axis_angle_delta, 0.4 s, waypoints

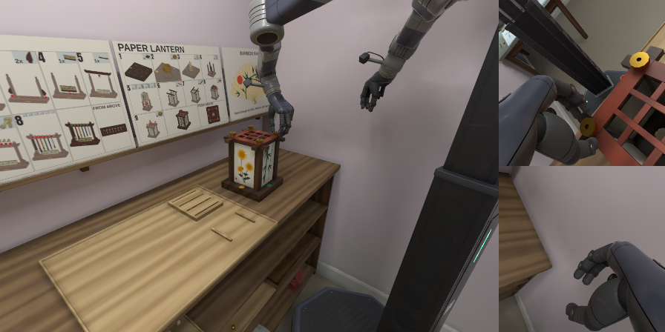R 303 -199 328, 0 0 -100, 83 -56 0, 34, tips 15 23 125, 24 71 126, 6 71 125, -10 40 67, -21 39 60. L 455 111 233, 0 0 -100, 100 2 0, 35, tips 15 -22 125, 24 -72 125, 6 -71 126, -10 -40 66, -21 -39 60. Base. Camera -256 693 498, 76 -49 -41, -53 -85 3

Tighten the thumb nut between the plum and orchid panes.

right position: 0.0 0.0 0.0; gripper: 3.4; thumb: 0.0 0.0 0.0; index: 0.0 0.0 0.0; middle: 0.0 0.0 0.0; ring: 0.0 0.1 -0.1; little: 0.0 0.0 0.0
left position: 0.4 0.2 2.4; rotation: 0.00 0.00 1.00 9.6; gripper: 3.5; thumb: 0.0 0.0 0.0; index: 0.0 0.0 0.0; middle: 0.0 0.0 0.0; ring: 0.0 0.0 -0.1; little: 0.0 -0.1 -0.1
base: 0.0 0.0 0.0
